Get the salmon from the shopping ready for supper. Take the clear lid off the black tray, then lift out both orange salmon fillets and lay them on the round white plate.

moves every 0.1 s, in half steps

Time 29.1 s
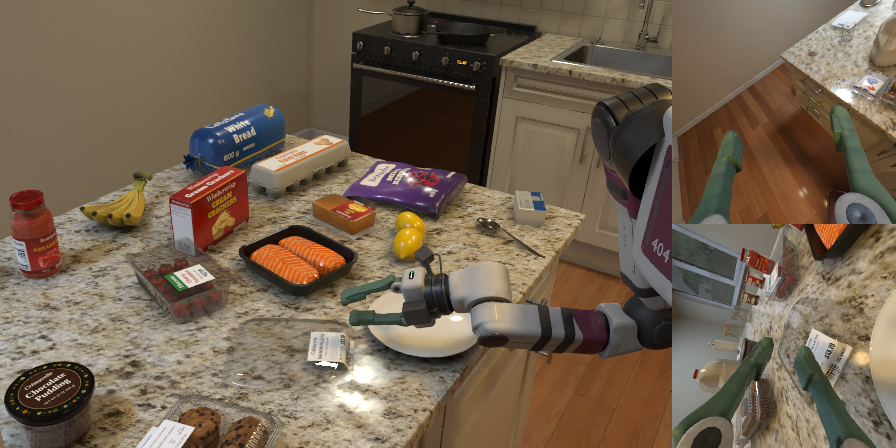C527 R507653470407530522532595506026e617641448 L560564317430558458451504587100e638531296

R488482519535488515500
R483474529551474510500
R480474539556466504500
R479478541556462499500
R478484543556462495500
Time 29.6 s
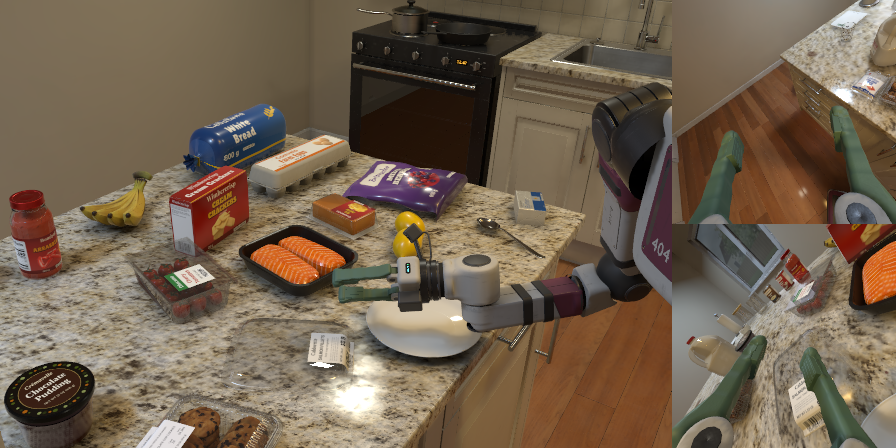C527 R503648478402516508518583552046e616638478 L560564318430558458451504587100e638531296

R479490541554464491500
R480496535546468490500e469442605
R483500529537474489500e463432600
R484502528531478487500e461434586
R481508537533474479500e456430574
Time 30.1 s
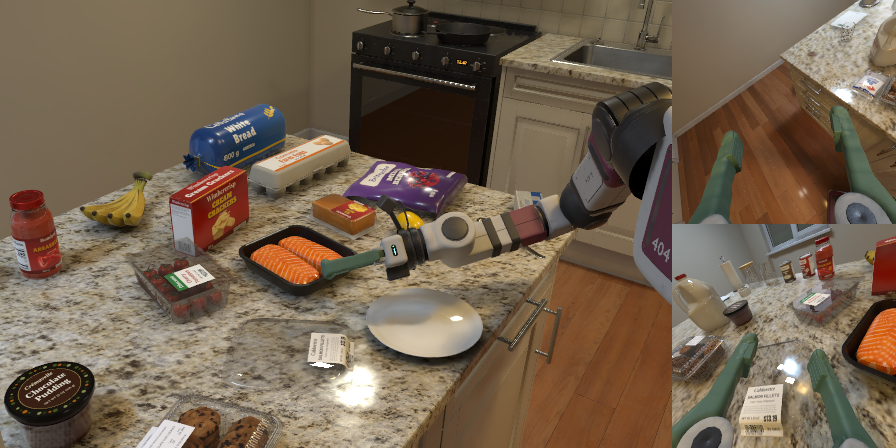C527 R498647488404527488504554584060e607621507 L560564318430558458451504587100e638531296

R476514548539468468500
R473518554534472459500
R476522557527486451500
R482522554520506447500
R488518550515526445500
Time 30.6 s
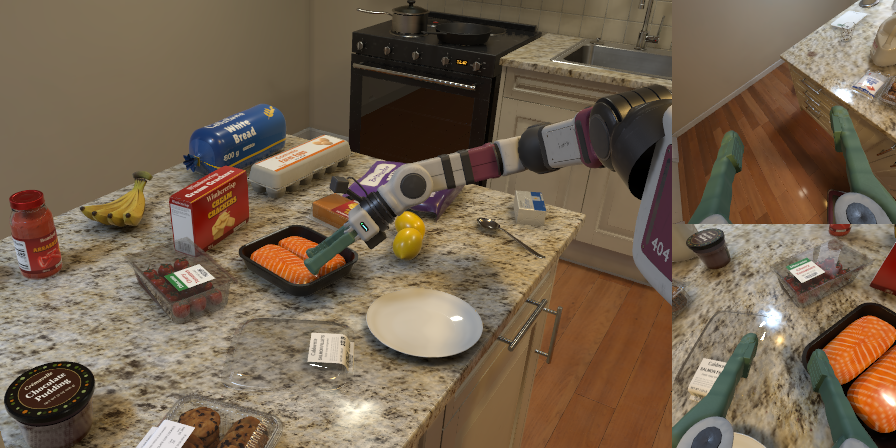C527 R491652502426565485505528596060e589603520 L560564318430558458451504587100e638531296

R493516548513544448500
R499512547512554454500
R502510539508554462500
R502510530506550467500
R504510522504540475500
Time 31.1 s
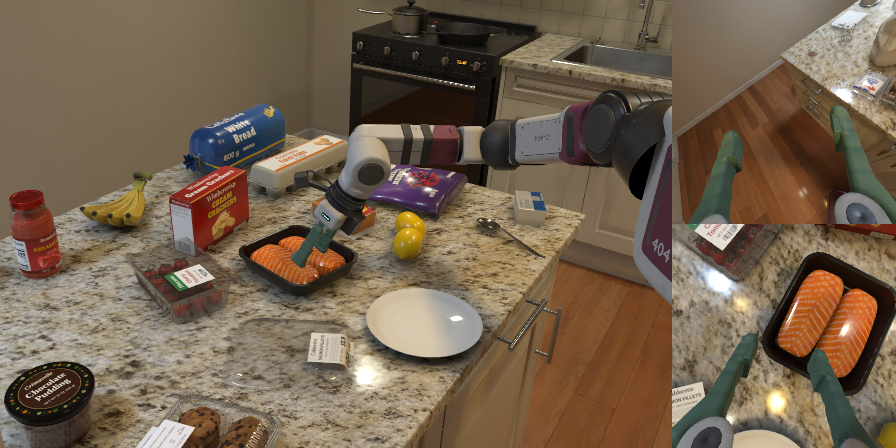C527 R490655514458589518554509584060e572602516 L560564317430558458451504587100e638531296

R504508513502528483500
R504506506501520489500
R504504506503516490500
R502502505502512492500
hold
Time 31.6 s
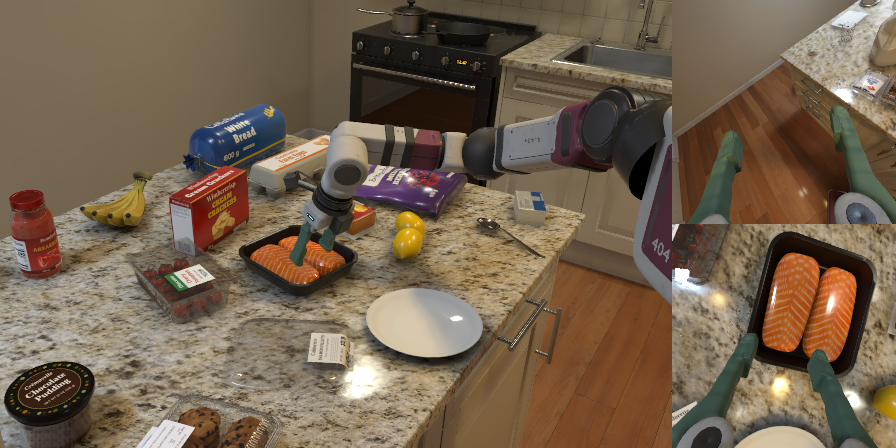C527 R491656517473593527570500571060e565604512 L560564317430558458451504587100e638531296

hold
R502500501500500500500
hold
R500504500496500498500
R498512499489500490500
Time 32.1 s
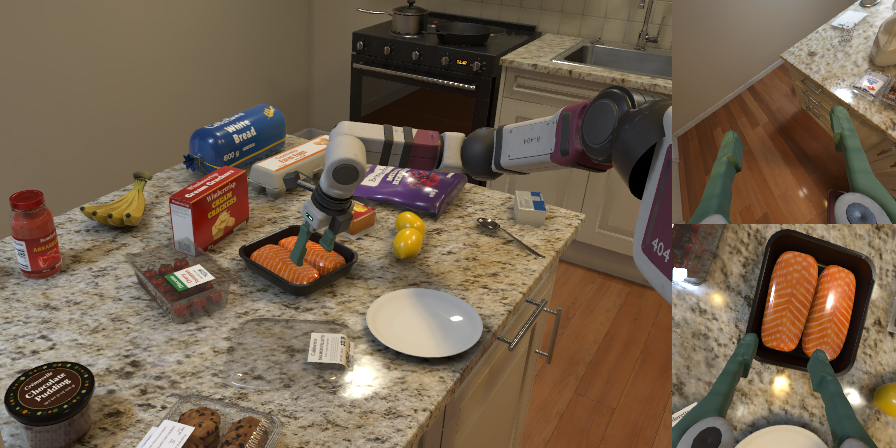C527 R491657517474593526571500571060e565604512 L560564318430558458451504587100e638531296

R497524501482498482500
R496536503475498474500
R497540501475498474500
R499538497484498483500
R501536498493500492500
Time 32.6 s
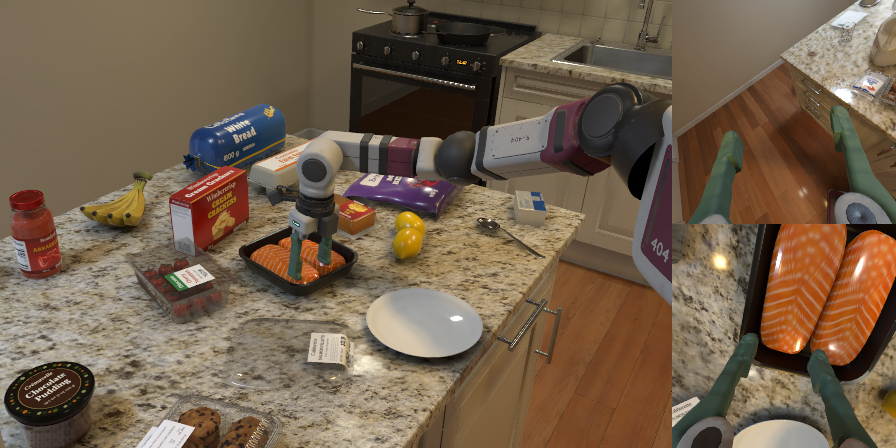C527 R491666517493600507570500572060e553604504 L560564318430558458451504587100e638531296

R502534501
R504528504
R506520510
R508514515
R511508519
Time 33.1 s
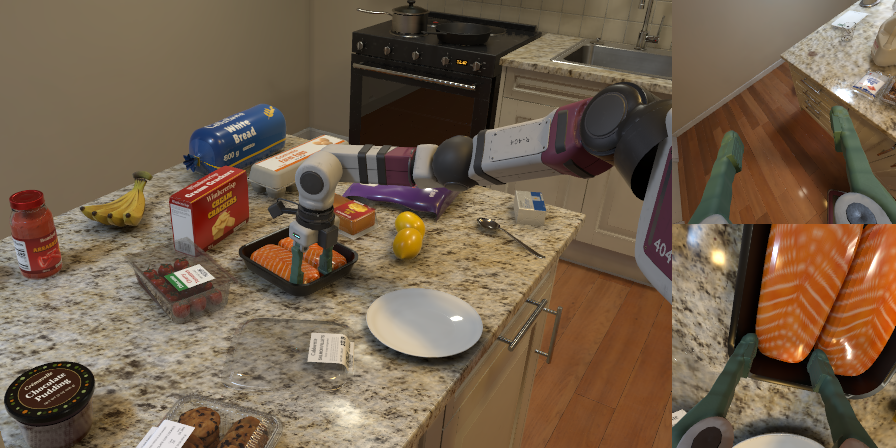C527 R491671518494600506570500572060e552605502 L561564317430558458451504587100e638531296

R509500518500500500506
R502484510 L499498506
R495470502 L500498504
R492464498
R495470497
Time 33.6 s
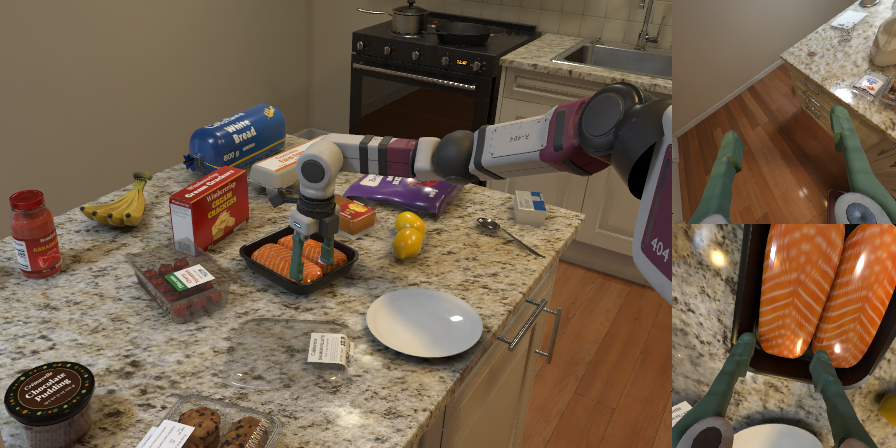C527 R491666520494600506570500572066e553603505 L560564318430558458451505587100e638531296

hold
R498496499
hold
hold
L499500502
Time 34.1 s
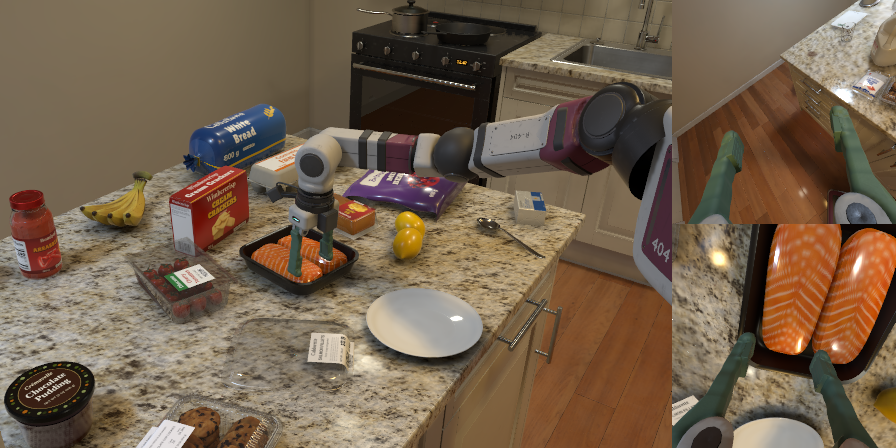C527 R491664519494600506570500572066e553602505 L560564317430558458451504587100e638531296

hold
hold
R494506508
R487514513500498500500
R489520508
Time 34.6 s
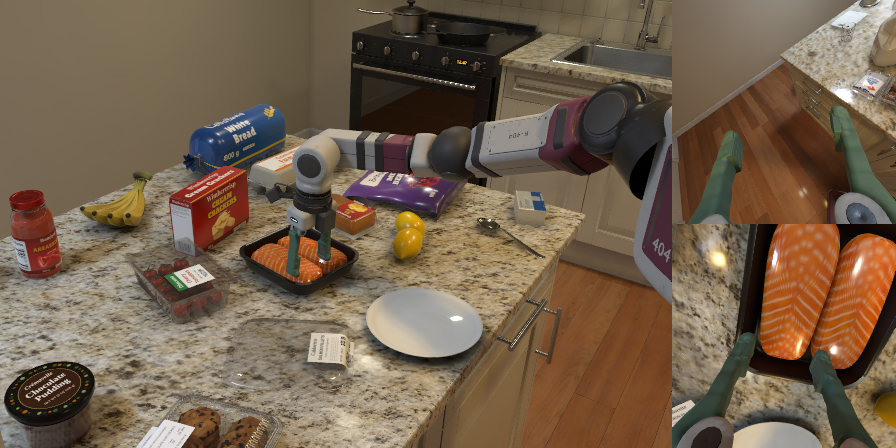C527 R490665521494600506569500572066e550601503 L560564318430558458451504587100e638530296

R496526503
R500526500
R502524501
R502526501
R500528500
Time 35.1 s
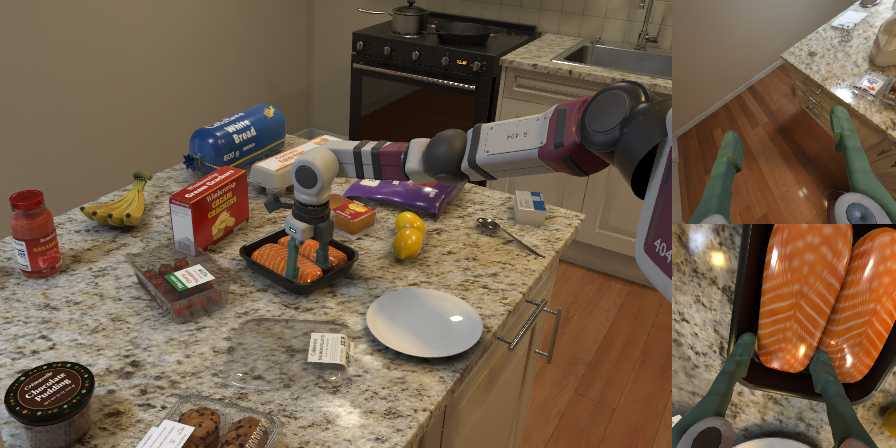C527 R489671521494600507569500572065e547601500 L561564317430558458451504587100e638530296

R500524500500500500471
R499520502498500499500
hold
hold
hold
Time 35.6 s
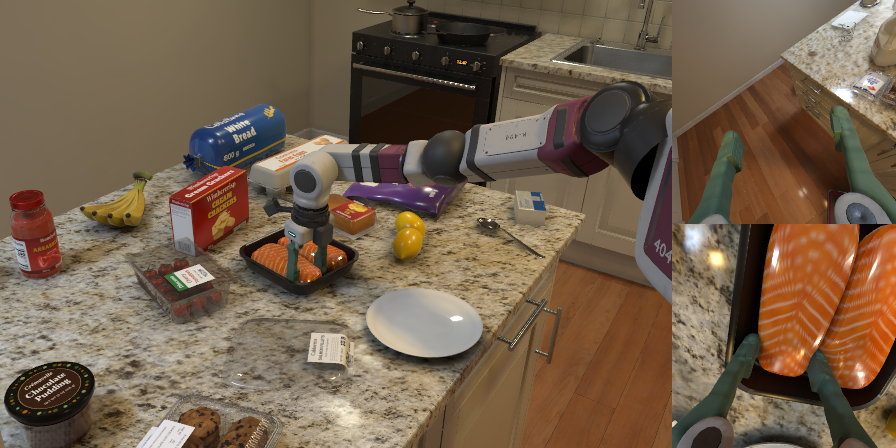C527 R489672521494600507569499572053e547601500 L561564317430558458451504587100e638530296

R502512501
hold
hold
L497500501
hold
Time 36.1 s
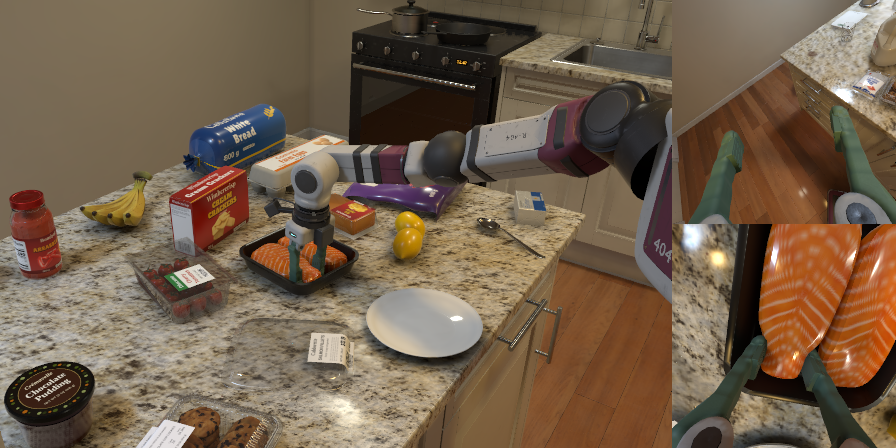C527 R489673521494600506569500572039e547602500 L561564317430558458451504587100e638531296

R501508503500500500496
hold
hold
hold
hold
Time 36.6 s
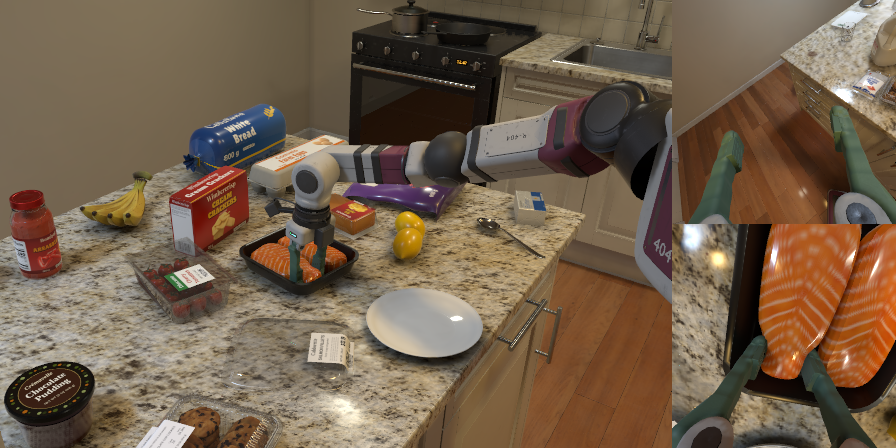C527 R489673521493600506569500572038e548602500 L561564317430558458451504587100e638531296

L496500503
hold
hold
R499496502
R497482501499500497500
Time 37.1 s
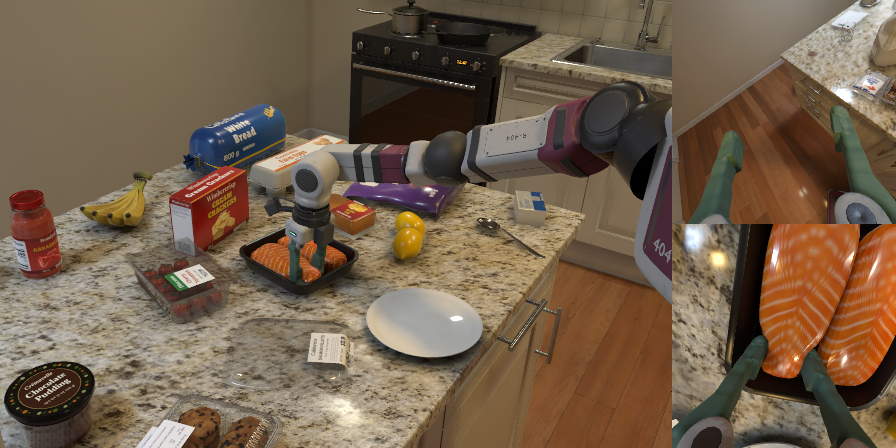C527 R489672521493600506569500572038e548602500 L561564317430558458451504587100e638531296

R497472501
R497462501498500499500
R501460498
R502460496
R511468488
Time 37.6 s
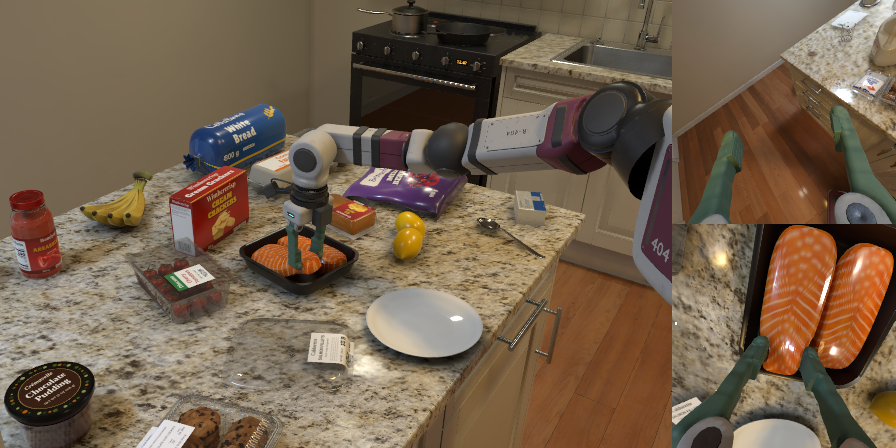C527 R489662521494600505569500572037e549599503 L560564317430558458451504587100e638531296

R522478480
R531488473498500499500
R538496470
R539500468
R539502468
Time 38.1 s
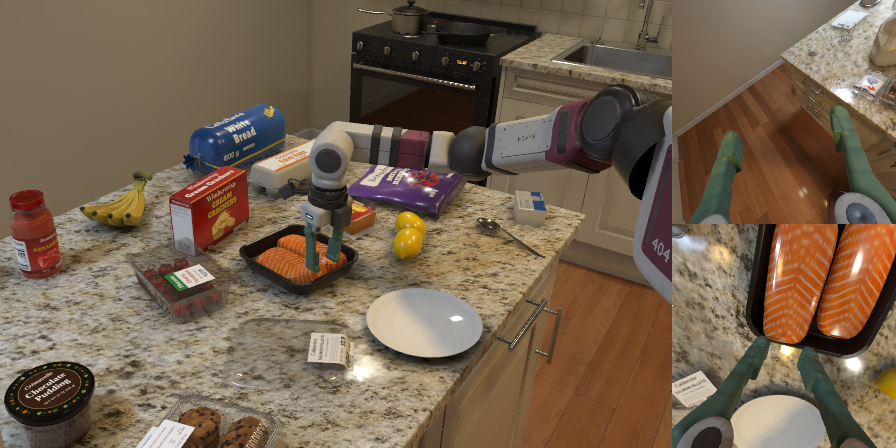C527 R498660513494600505569500572035e560603509 L560564317430558458451504587100e638531296

R530502472
R513502487
hold
hold
R492500507500500500533
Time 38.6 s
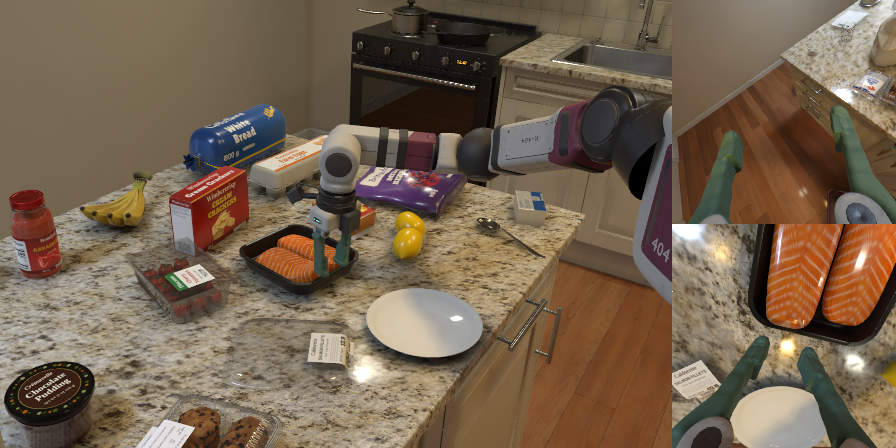C527 R500660510495600505569500572035e563604511 L560564317430558458451504587100e638531296

R484500514
R480498517502500501500
R478498516
R478500516
R478502516
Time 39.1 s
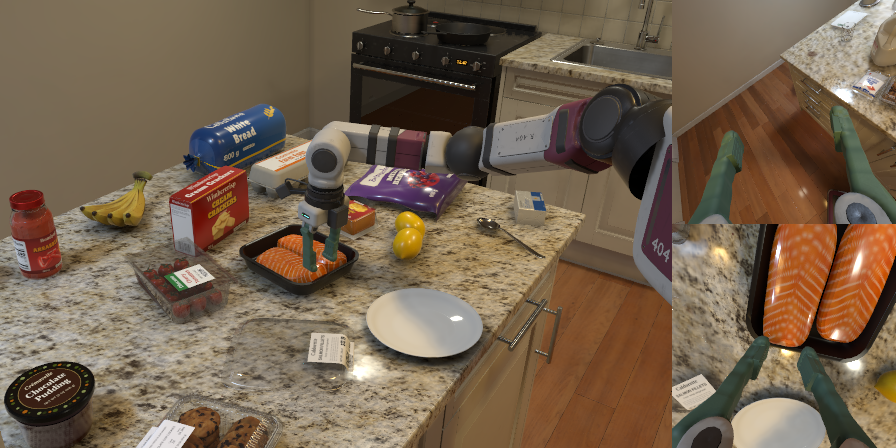C527 R495660515495600505569500572035e558603508 L560564317430558458451504587100e638531296

R481508515501500503500
R484516514
R491524509
R496526504
R499516506
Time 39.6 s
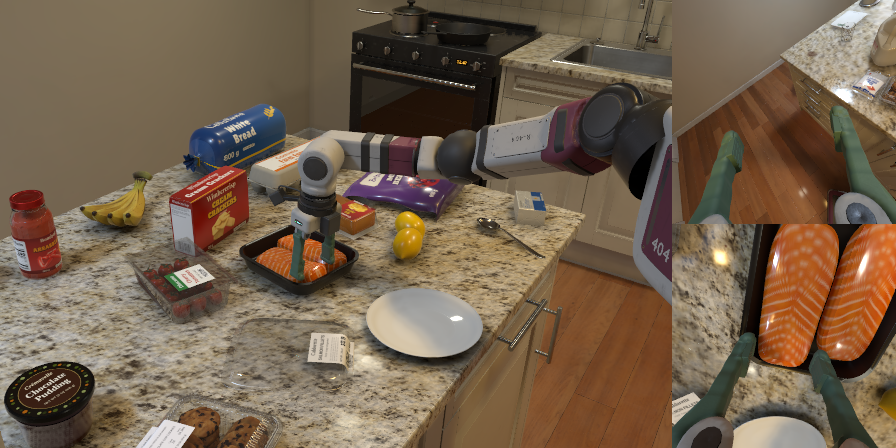C527 R492665518494600506569500572068e554603505 L560564318430558458451504587100e638531296

R504504509
R505500512
R504500509
R502498505
R498498504
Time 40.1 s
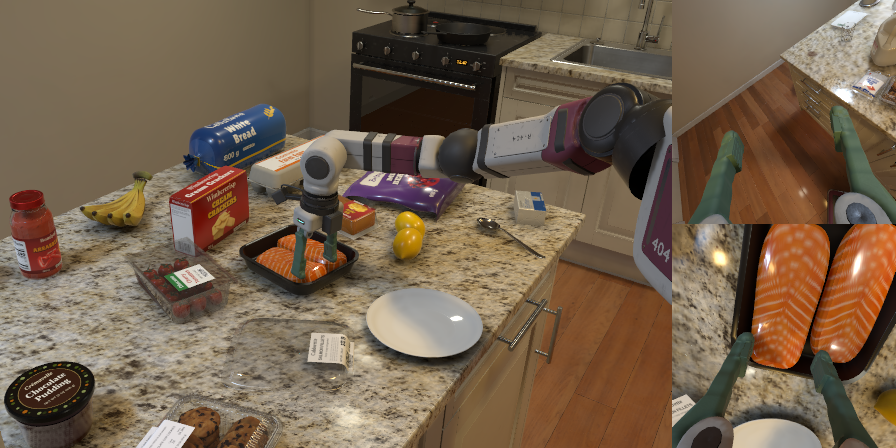C527 R493665520493600506569500572068e555603506 L560564318430558458451504587100e638531296

R490496502
R484494501
R487494498
hold
hold
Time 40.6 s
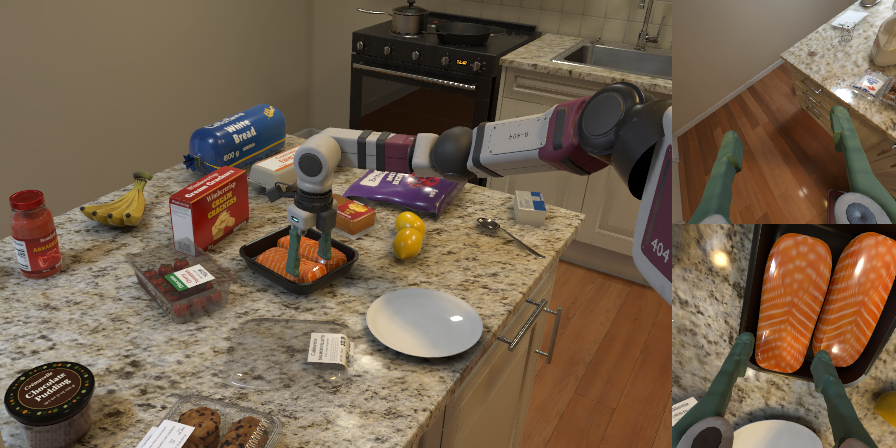C527 R490664520493600506569500572068e552601505 L560564317430558458451504587100e638531296

hold
hold
hold
R501506498
R504514497
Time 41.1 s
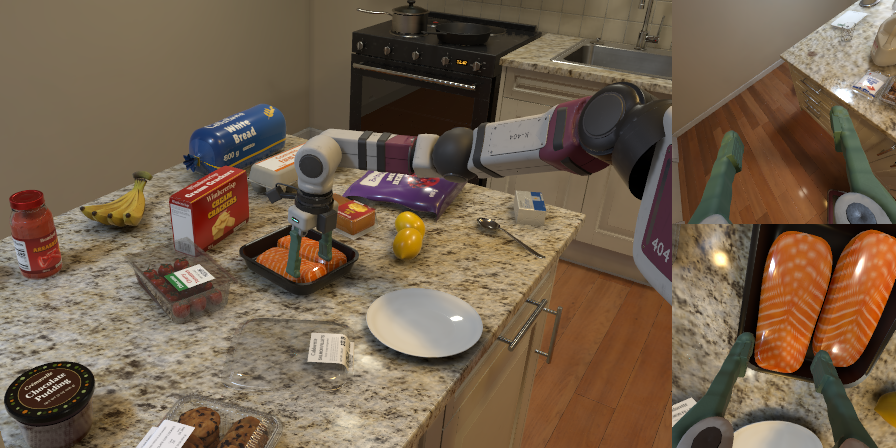C527 R491665520493600506569500572068e552602505 L560564317430558458451504587100e638531296

R503518499
R500520500
R500522500
R500522500
R500520500
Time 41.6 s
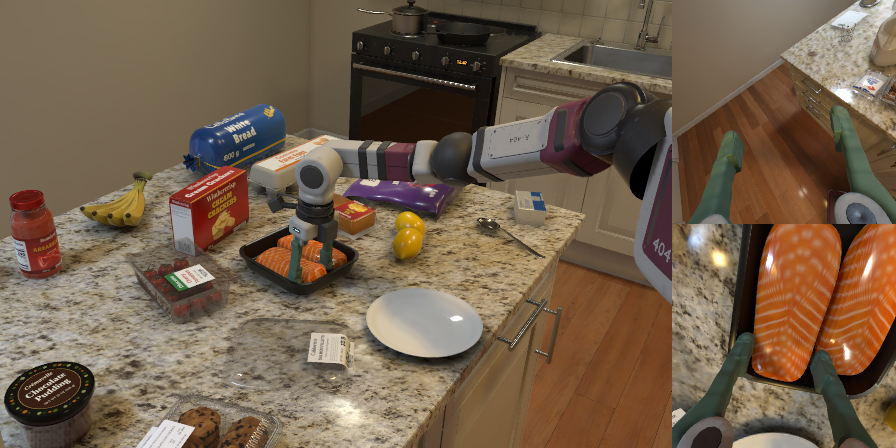C527 R491670520493600506569500572068e551603503 L561564317430558458451504587100e638531296

R500520500
R499518502500500500471
hold
hold
hold
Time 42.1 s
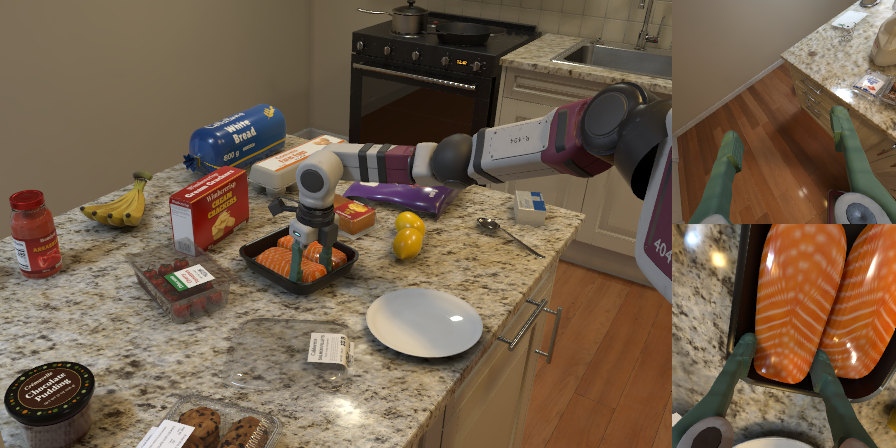C527 R491671520493600507569500572063e551604502 L561564317430558458451504587100e638531296

hold
R502508501498500499500
hold
hold
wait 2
R503504504501500498497
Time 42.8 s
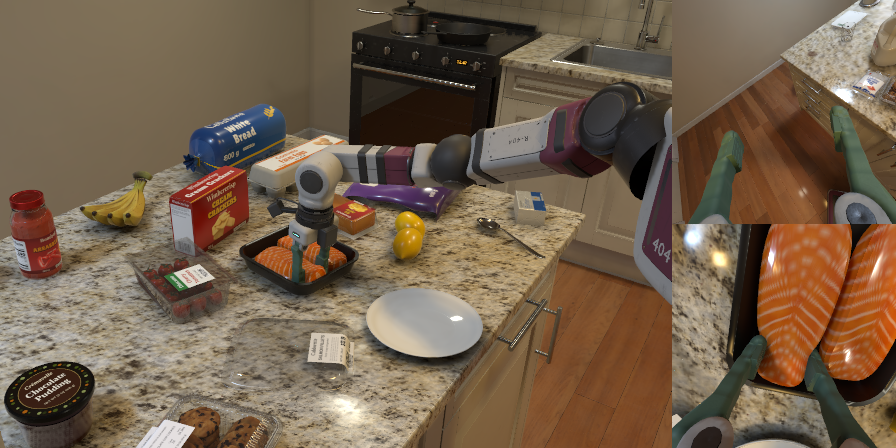C527 R491672519493600506569501572042e551604502 L560564317430558458451504587100e638531296

R503504504501500498497
hold
hold
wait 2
R505504503
R506502505
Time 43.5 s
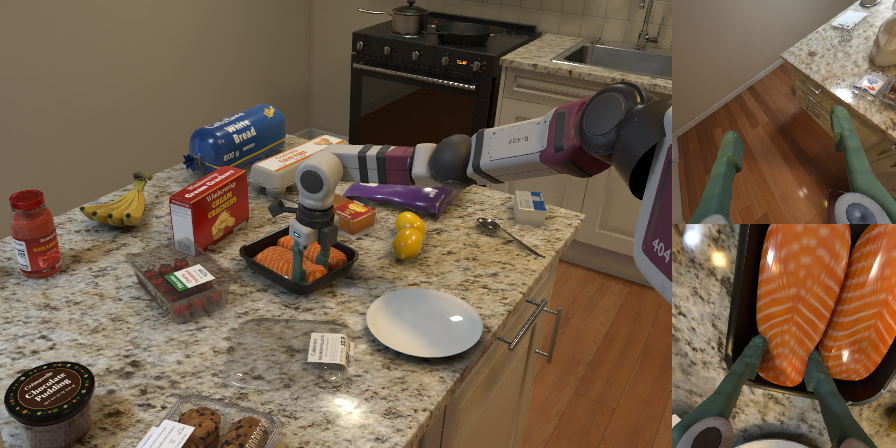C527 R491672520493600506569500573041e551604502 L560564317430558458451504587100e638531296

R507502508
R508502506499500497529
hold
hold
hold
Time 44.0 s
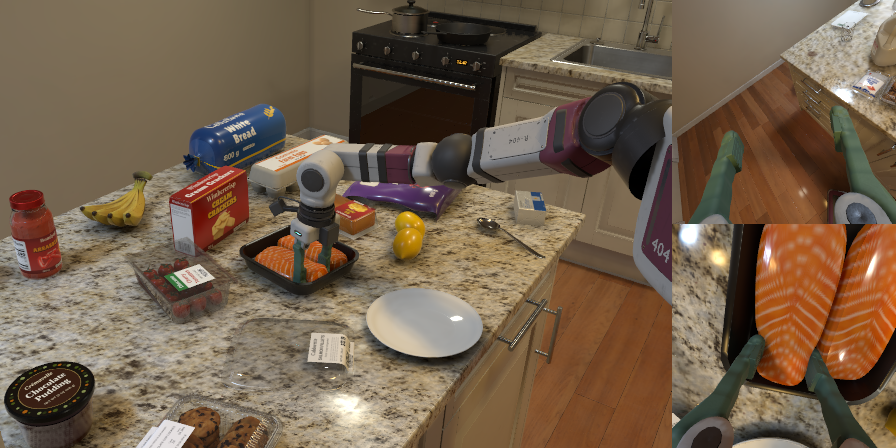C527 R492672521493600506569500573049e552604503 L560564317430558458451504587100e638531296

hold
hold
hold
hold
R498500499
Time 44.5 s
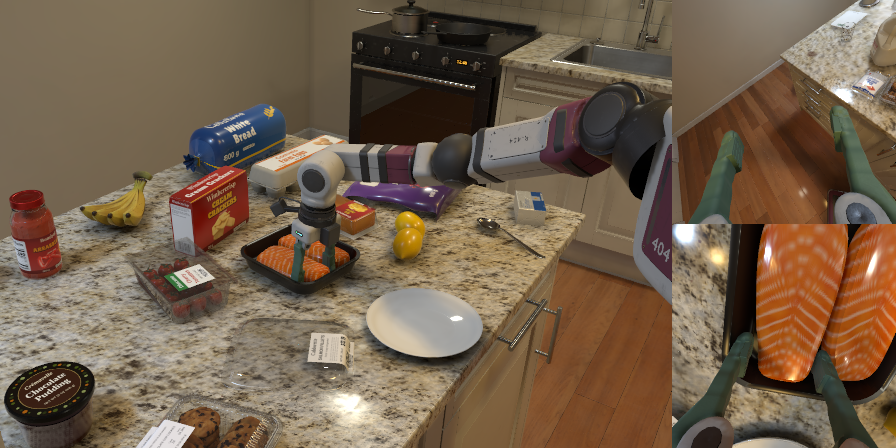C527 R492672521494600506569500573069e552604503 L560564318430558458451504587100e638531296

R496500498
R496502496
R496502496
R496502496
hold
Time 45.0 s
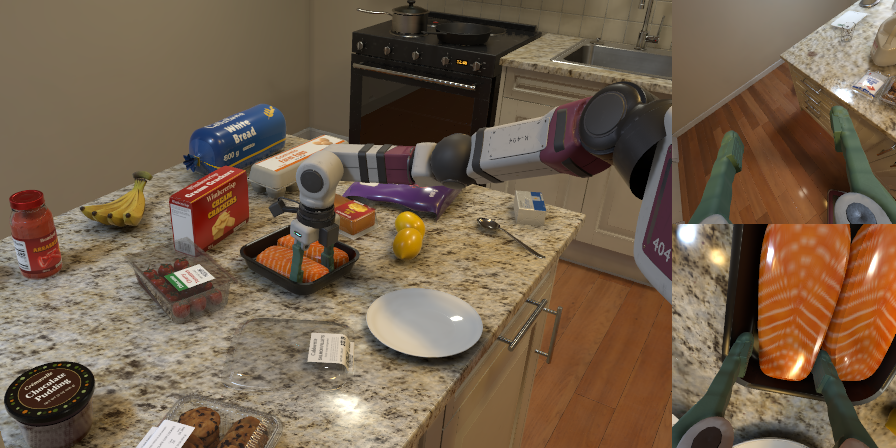C527 R492672520494600506569500572069e551604502 L561564318430558458451504587100e638531296

hold
hold
hold
R497504501
R496508503
R495510506
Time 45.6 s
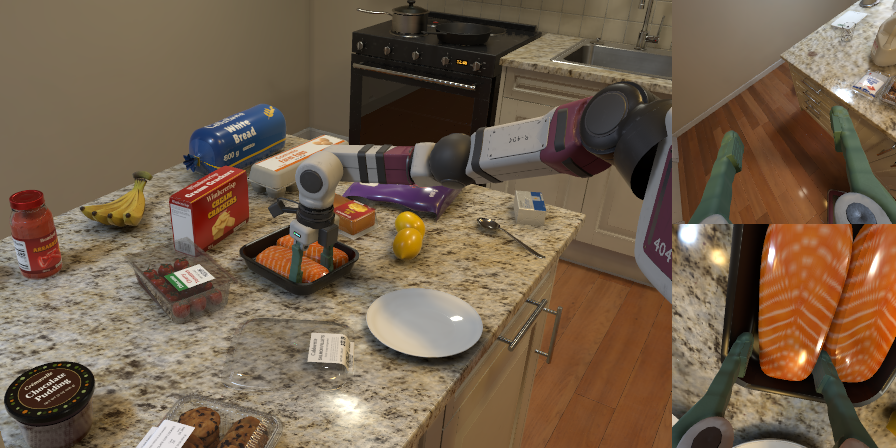C527 R491672520494600505569500573069e550603502 L561564317430558458451504587100e638531296

R492512507502498501500
R492512507
hold
R497508505500502500464
hold
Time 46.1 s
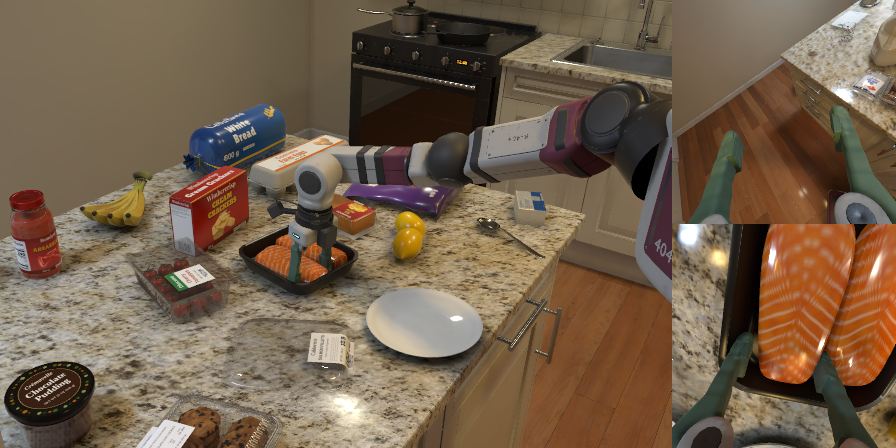C527 R491673521493600506568500573069e549603501 L561564317430558458451504587100e638531296

hold
R498506504
hold
hold
hold
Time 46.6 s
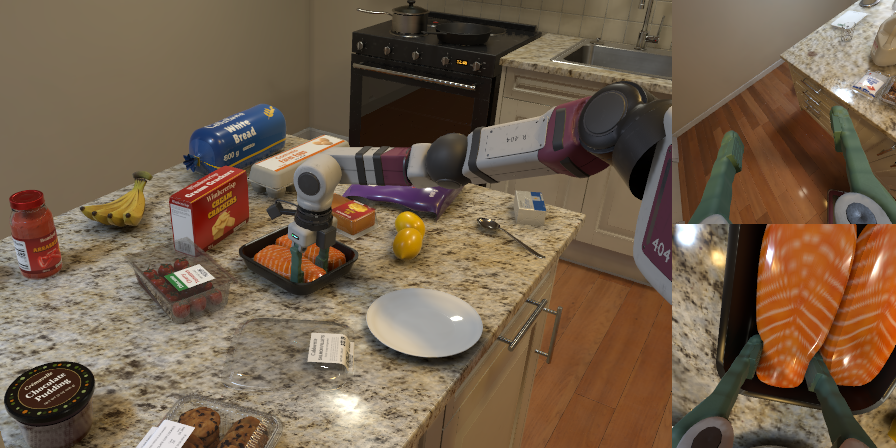C527 R490674521493600506569500573046e549603501 L560564317430558458451504587100e638531296

hold
hold
hold
hold
R500500500500500500495
hold
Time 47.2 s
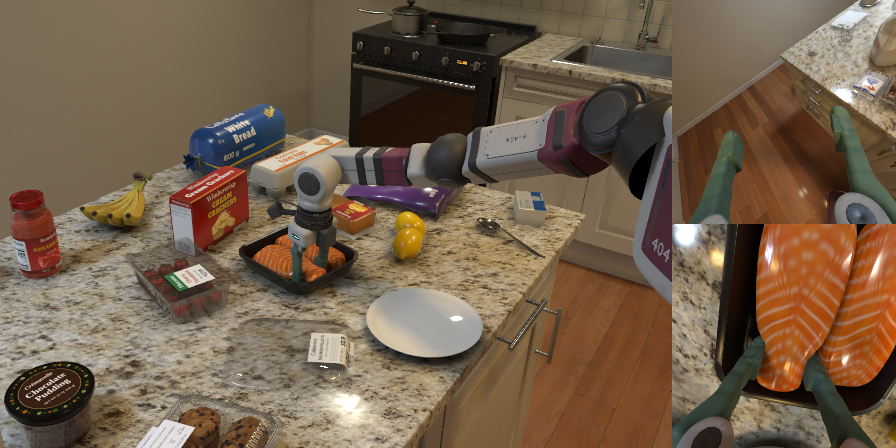C527 R490674522494600506569500573037e549603501 L560564318430558458451504587100e638531296

hold
hold
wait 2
R498488499497500496500
R498476499496500496500
R498468499495500493500
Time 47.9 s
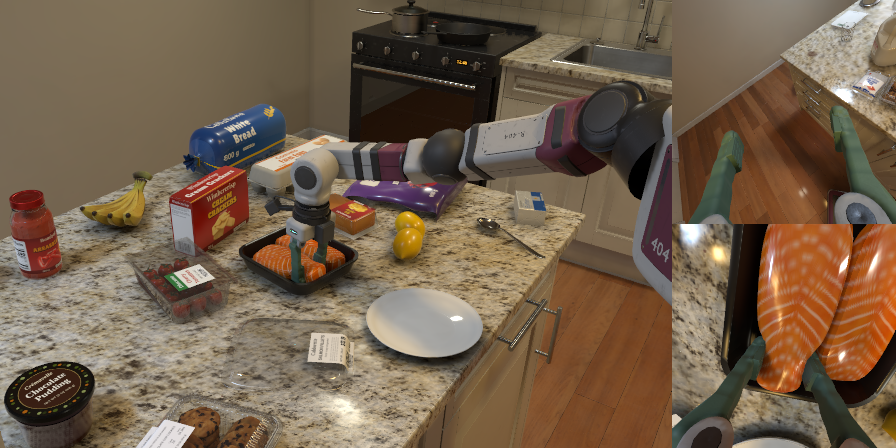C527 R490671521496600504569500573036e547601501 L560564318430558458451504587100e638531296

R498464499493500492500
R500462500493500492500
R501464498495500493500
R508468493495502493500
R514474485495502493500
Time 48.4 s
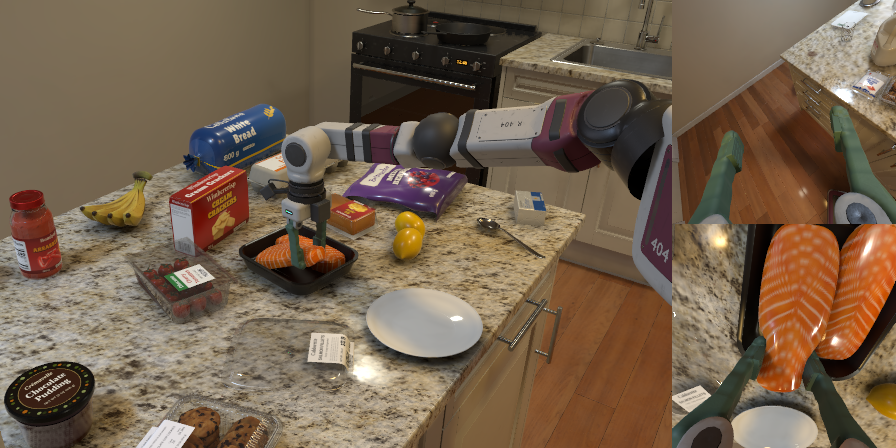C527 R491662520503600497569500572036e543594500 L560564317430558458451504587100e638531296

R522484480494500495500
R526492475
R530496472496500498500
R531498471497500496500
R528500472496500496500
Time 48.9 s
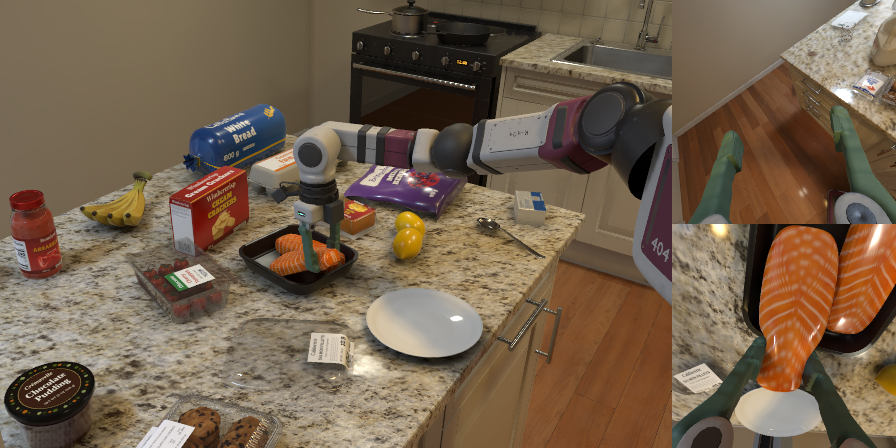C527 R498660513507600494569500572036e552600505 L560564318430558458451504587100e638531296

R524502474
R516508481
R510512489
R505508494
hold
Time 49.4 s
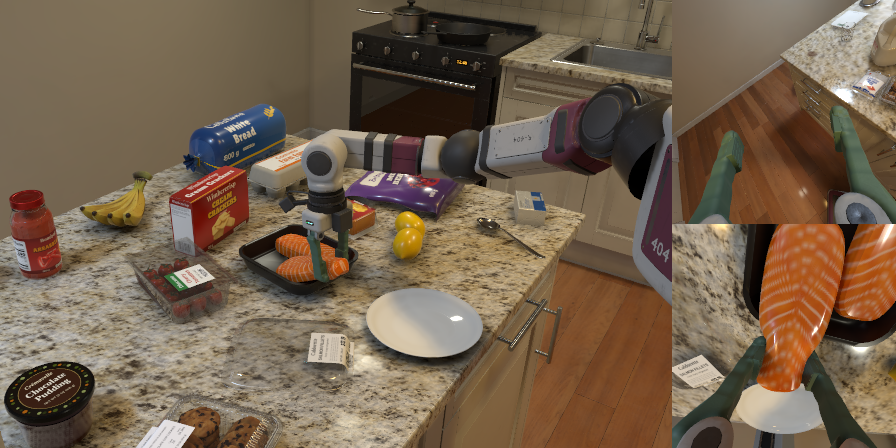C527 R501663510507599493569500572036e556603507 L560564318430558458451504587100e638531296

hold
hold
R503498504500496500500
R504500506500494500500
R508500511500488500500
R510502512500484500500
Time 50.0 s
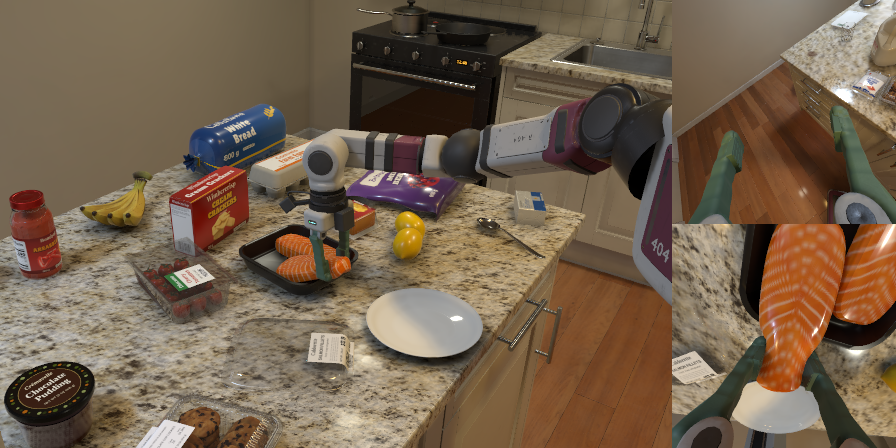C527 R502663511508599493564500577035e556603507 L560564318430558458451504587100e638531296

R509506509500488500500
R506510505500492500540
R504506502502496501540
R502502501502498501540
R500500500500500500540
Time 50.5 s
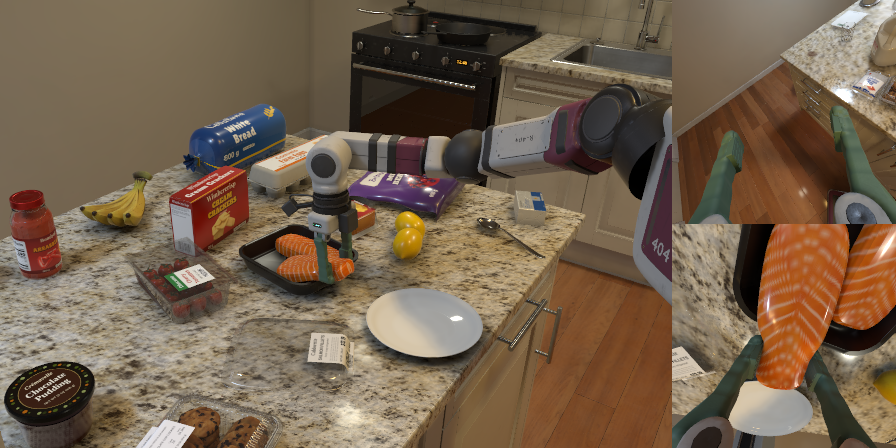C527 R503665513508599494560500580048e558604507 L560564317430558458451504587100e638531296

R500500500500500500535
R500500500500500500500
hold
hold
hold
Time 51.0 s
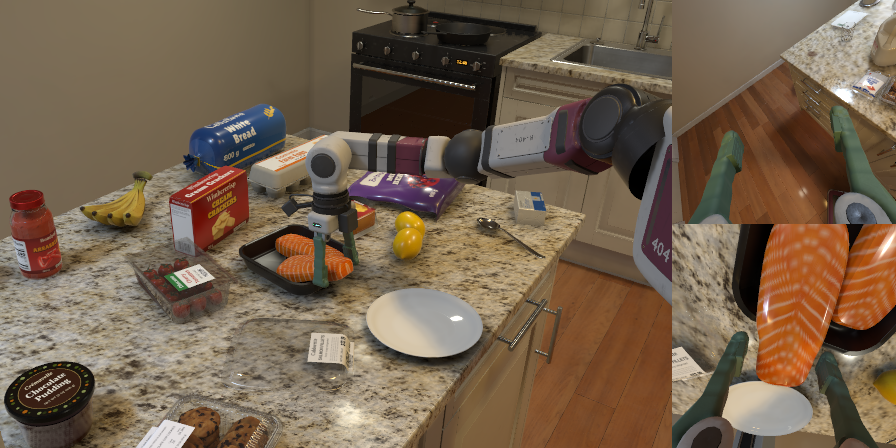C527 R503665513508599494560500580080e557604507 L560564317430558458451504587100e638531296

hold
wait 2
R486500511503504504500
R469502520505506507500
R461504523507508508500
R460504525509508509500
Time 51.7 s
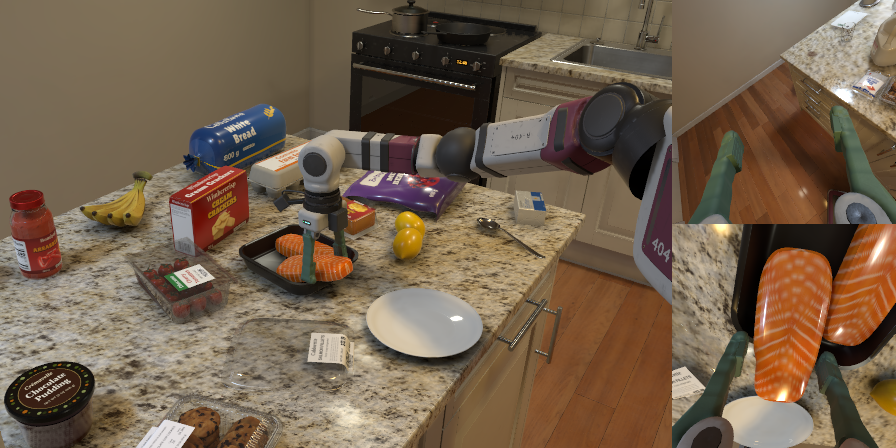C527 R497665517503600497564500577080e553602505 L560564318430558458451504587100e638531296

R469510520507506508500
R482518513504506506500
R492522507
R496520503502502501500
R499512502
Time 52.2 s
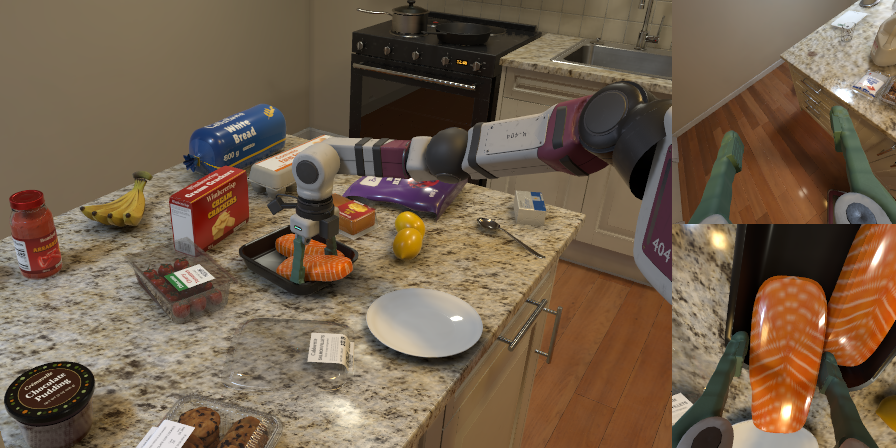C527 R493669519500600500566500575079e549601502 L561564317430558458451504587100e638531296

hold
hold
R499506502498500499462
hold
hold
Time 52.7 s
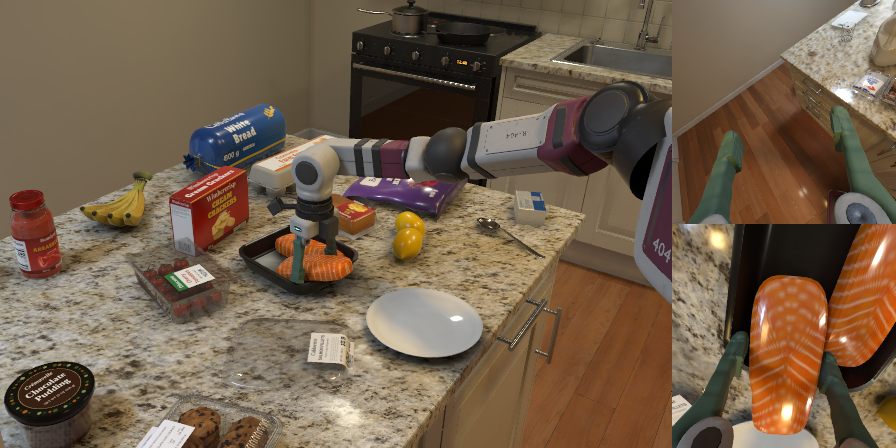C527 R493670519501600500567499575079e548601501 L560564317430558458451504587100e638531296

hold
R500504500499500502500
hold
hold
R500502500
